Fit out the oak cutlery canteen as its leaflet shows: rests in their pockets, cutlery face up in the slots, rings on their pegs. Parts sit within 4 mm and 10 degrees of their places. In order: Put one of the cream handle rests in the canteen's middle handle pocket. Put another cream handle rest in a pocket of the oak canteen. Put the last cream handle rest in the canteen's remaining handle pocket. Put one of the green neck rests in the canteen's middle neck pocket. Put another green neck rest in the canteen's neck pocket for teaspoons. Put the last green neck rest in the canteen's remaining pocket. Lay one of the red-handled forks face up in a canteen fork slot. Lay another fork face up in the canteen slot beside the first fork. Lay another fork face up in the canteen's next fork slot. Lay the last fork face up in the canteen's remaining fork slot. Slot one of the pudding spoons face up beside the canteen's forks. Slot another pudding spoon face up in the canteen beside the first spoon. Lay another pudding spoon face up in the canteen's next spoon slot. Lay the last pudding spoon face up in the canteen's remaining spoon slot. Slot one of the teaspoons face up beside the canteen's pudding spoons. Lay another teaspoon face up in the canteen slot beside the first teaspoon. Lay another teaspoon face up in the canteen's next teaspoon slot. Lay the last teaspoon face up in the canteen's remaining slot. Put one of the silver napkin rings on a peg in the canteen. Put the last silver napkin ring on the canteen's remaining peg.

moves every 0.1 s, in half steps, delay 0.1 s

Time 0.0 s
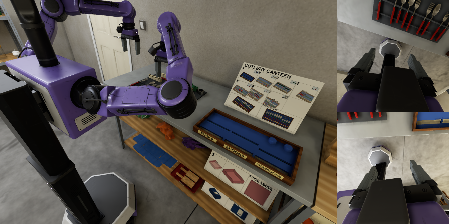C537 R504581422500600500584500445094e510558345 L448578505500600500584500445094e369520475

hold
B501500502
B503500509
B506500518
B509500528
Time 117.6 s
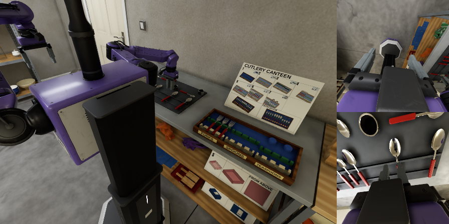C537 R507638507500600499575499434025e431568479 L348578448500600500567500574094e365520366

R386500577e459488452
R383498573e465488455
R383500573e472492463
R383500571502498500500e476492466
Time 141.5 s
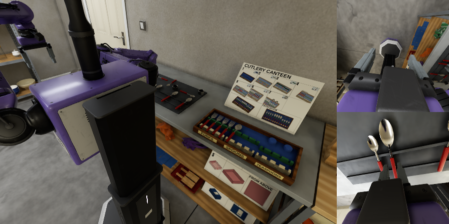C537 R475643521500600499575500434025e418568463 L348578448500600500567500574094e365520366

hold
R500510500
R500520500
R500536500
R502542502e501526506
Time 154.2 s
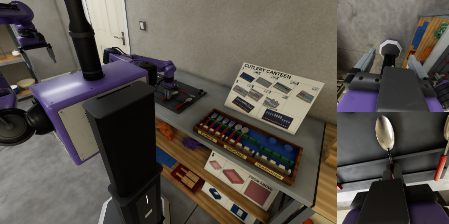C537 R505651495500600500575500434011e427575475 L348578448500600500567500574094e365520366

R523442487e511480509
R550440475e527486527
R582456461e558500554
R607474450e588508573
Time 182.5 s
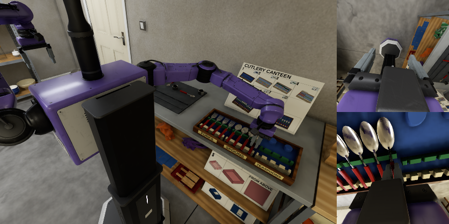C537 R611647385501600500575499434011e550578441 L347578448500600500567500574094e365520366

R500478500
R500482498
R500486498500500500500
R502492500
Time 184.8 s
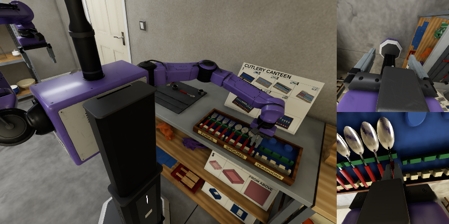C537 R610646385500600500575500434011e550577442 L348578448500600500567500574094e365520366

R498486498
hold
hold
hold
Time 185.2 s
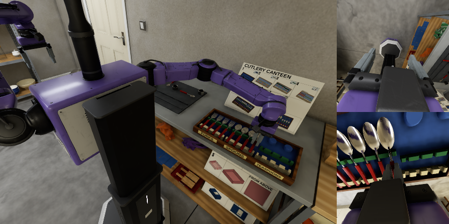C537 R610643384500600500575500434011e550576442 L348578448500600500567500574094e365520366

hold
hold
R500508498
R500518500
R500524500
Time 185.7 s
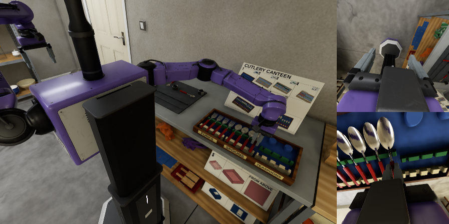C537 R610643385500600500575500434011e550576442 L348578448500600500567500574094e365520366

R500522500
R500516500
R500510500
R500508500
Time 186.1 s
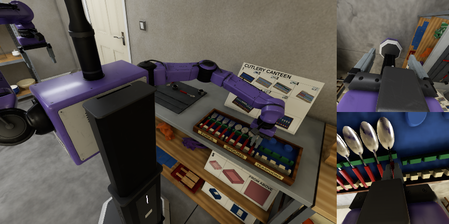C537 R611647385500600500575500434011e551577441 L348578448500600500567500574094e365520366

hold
hold
R502502500500500500500
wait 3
R500500500
hold
hold
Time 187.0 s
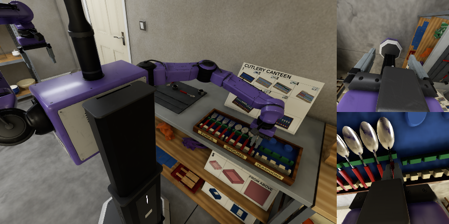C537 R611647385500600500575500434011e551577441 L348578448500600500567500574094e365520366

hold
R500500500500500500514
hold
hold
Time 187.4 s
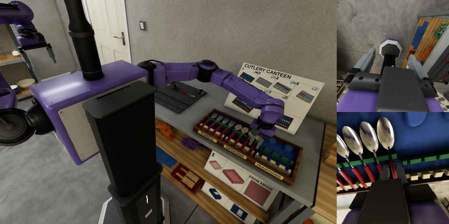C537 R611647385500600500575500434022e550577441 L348578448500600500567500574094e365520366

R500494500
R500484500
R495470509500496500500
R486458522500492500500
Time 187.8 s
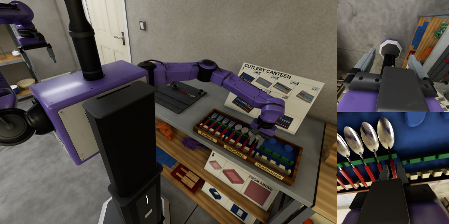C537 R611646385500600500575500434025e550577441 L348578448500600500567500574094e365520366

R467456550500484500500
R448464582500478502500
R433478608500474502500
R426490621500472502500
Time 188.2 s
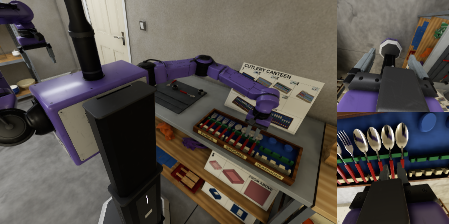C537 R605639394501600500581500442025e548574451 L348578448500600500567500574094e365520366

R425496623500470502500
R424500621500470502500
R422502621500470502500
R422502621500472502500
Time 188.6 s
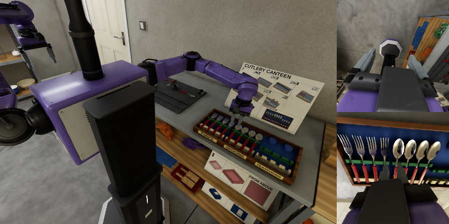C537 R592638415501600500590499457025e535577472 L348578448500600500567500574094e365520366

R423502623500472502500e391520586
R425500623500470502500e385518575
R425500623502470502500e380512565
R424500621502470502500
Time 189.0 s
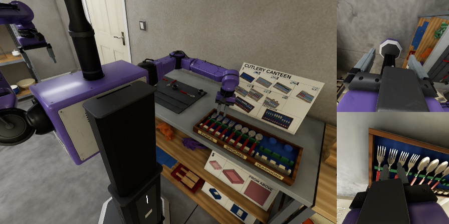C537 R581638433501600499596499470025e517581488 L348578448500600500567500574094e365520366

R424500621502472502500
R425500623502470502500
R425500623500470502500
R423500623500470502500e377500513
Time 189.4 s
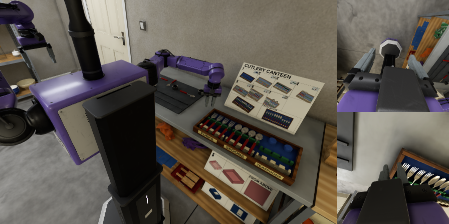C537 R566638456501600500599499490025e495583496 L348578448500600500567500574094e365520366

R423500623500472502500e378498505
R425500623502472502500e389502496
R425500623502470502500
R425500623502470502500
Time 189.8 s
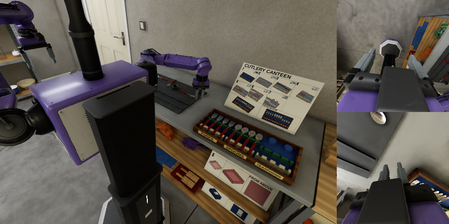C537 R553638477500600499600500507025e474583498 L348578448500600500567500574094e365520366

R425502623500470502500e410492482
R425500623500472500500e419494478
R425500623500472500500e433492479
R425500623502472500500e444488480
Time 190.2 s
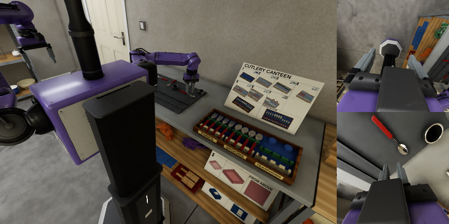C537 R541638498500600499597500524025e458582495 L348578448500600500567500574094e365520366

R424500621502470502500e456490483
R424500621502470502500e466494486
R426498621500470502500e475492489
R426500621500472500500e483496492
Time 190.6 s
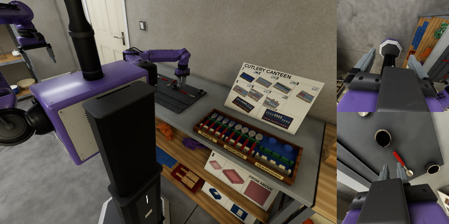C537 R528638519500600499591500541025e449580492 L348578448500600500567500574094e365520366

R426500621502472500500e489494495
R424500621502472500500e500498500
R424500621502470502500e509496505 Le500504500
R427498623502470500500e521496512
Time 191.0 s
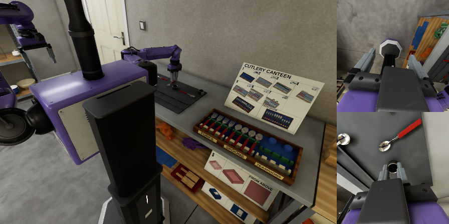C537 R515638540500600499583500556025e447580491 L348578448500600500567500574094e365520366

R427504623502470500500e532498515 Le500506500
R427504623502472500500e544500519
R432510612502474502500e552504519
R440518599502476502500e565510523
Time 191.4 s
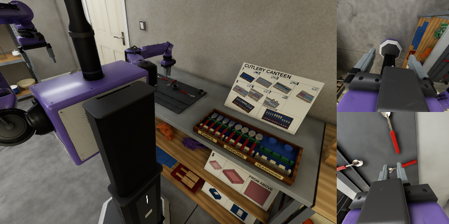C537 R503638559501600499573500568025e452579493 L348577448500600500567500574094e365520366

R456522575502482502500
R471524549502486500500
R487518526
R495510511
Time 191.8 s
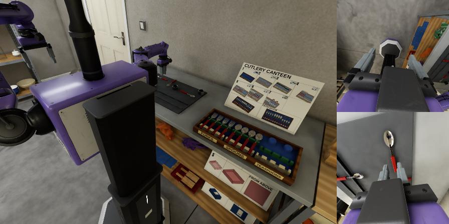C537 R494642574500600499564501577025e462581496 L348578448500600500567500574094e365520366

hold
hold
hold
R502502500
R502512498
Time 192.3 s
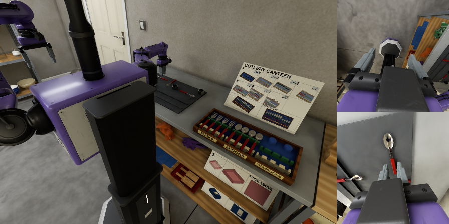C537 R494643574500600500563500577025e463582496 L348578448500600500567500574094e365520366

R502522498
R502538498
R500546500
R500542500
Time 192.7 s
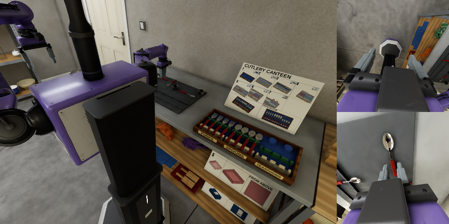C537 R494647574500600500563500577025e464583496 L348578448500600500567500574094e365520366

R500530500
hold
R500506500
hold
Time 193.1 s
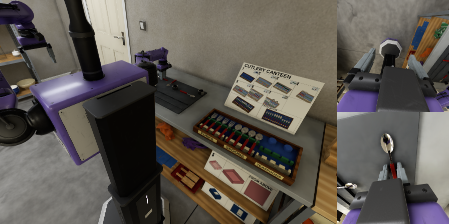C537 R494653574500600500564500577025e465586496 L348578448500600500567500574094e365520366

R500500500
hold
R500500500500500500475
hold
hold
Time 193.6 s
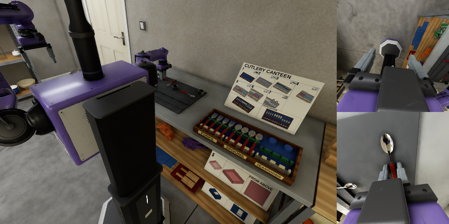C537 R494653574500600500563500577016e465586496 L348578448500600500567500574094e365520366

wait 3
R500496498
R500488498
R500476498
R500458500e494484501
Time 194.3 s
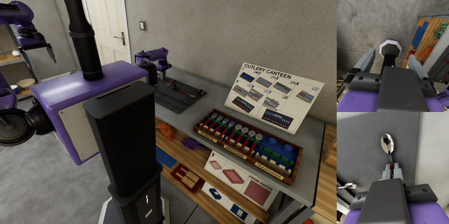C537 R494652574500600500564500577011e465586496 L348578448500600500567500574094e365520366

R502442496500502500500
R514434476500508500500
R529438451500514502500
R548454418500520500500e434474481
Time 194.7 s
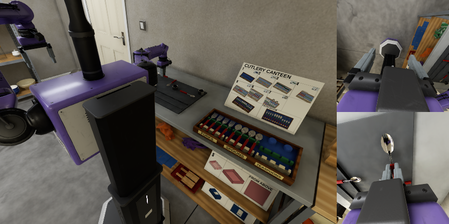C537 R494644573500600500564500576011e462582496 L348578448500600500567500574094e365520366

R561472395498524500500e437488479
R570488382498528500500e446498480
R574496379498528500500e460502482 Le500498500
R573500377498528500500e468504485
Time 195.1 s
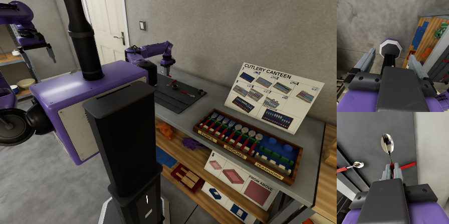C537 R504637558500600501574500567011e451579492 L348578448500600500567500574094e365520366

R573500377496526498500e483504492
R573502377496528500500e494506497
R574500379496528500500e500502500
R576502379498528500500e511506505
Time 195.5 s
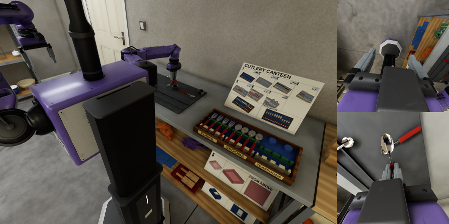C537 R516637537500600500584500554011e447579490 L348578448500600500567500574094e365520366

R575500377498526498500e517504508
R575500377498526498500e525506511
R573500377498528500500e532508515
R574500379498528500500e548508519
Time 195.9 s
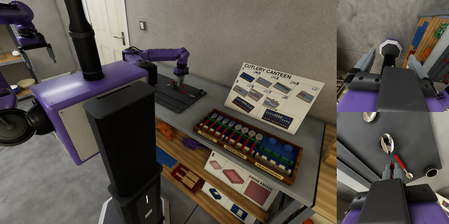C537 R529638517500600500592500540011e449580492 L348578448500600500567500574094e365520366

R574500379498528500500e554510520
R574500379500526500500e567510521
R574500379500528500500e571512521
R572500380498528498500e582512517
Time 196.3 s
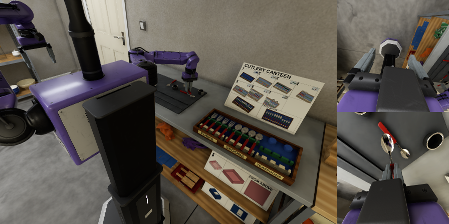C537 R541638496499600500597501524011e458581495 L348578448500600500567500574094e365520366

R572500382498528498500e592510514
R572500382498526498500e598504512
R574498379500526500500e611504506
R572498380500526500500e616506498
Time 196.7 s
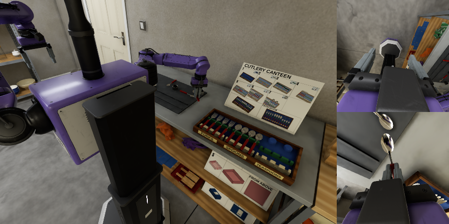C537 R554638476499600499600501508011e473582498 L348578448500600500567500574094e365520366

R574498379500528500500
R572500382498528498500
R572500382498528498500
R572498382498526498500
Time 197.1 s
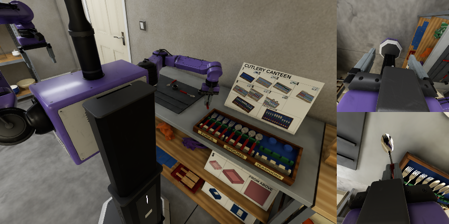C537 R567638455499600500600501492011e494582497 L348578448500600500567500574094e365520366

R574498381498526498500
R574498381498526498500
R574500379498528498500
R574500379500528498500
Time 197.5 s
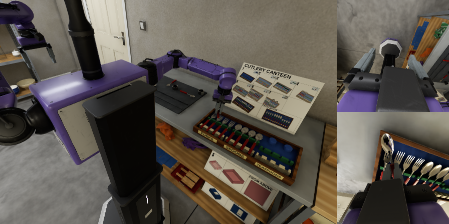C537 R579637434499600499597501476011e515580489 L348578448500600500567500574094e365520366

R574500381500528498500
R574498381500526498500
R574498381498526498500
R574500381498526498500
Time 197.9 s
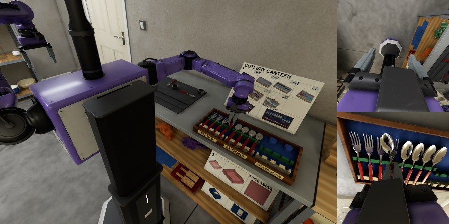C537 R591637414499600500592501461011e534577474 L348578448500600500567500574094e365520366

R574500381498528498500
R574502381498528498500
R574506383498526498500
R567514394498524498500
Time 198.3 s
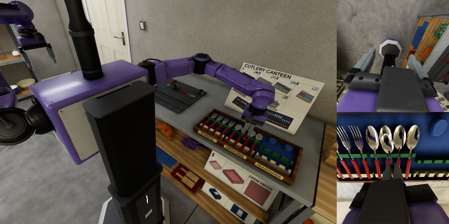C537 R604638393498600499584501446011e547574453 L348578448500600500567500574094e365520366

R557518411500520498500e525516381
R540522437500516498500e511522414
R526524463500512498500e504520445
Re499510474
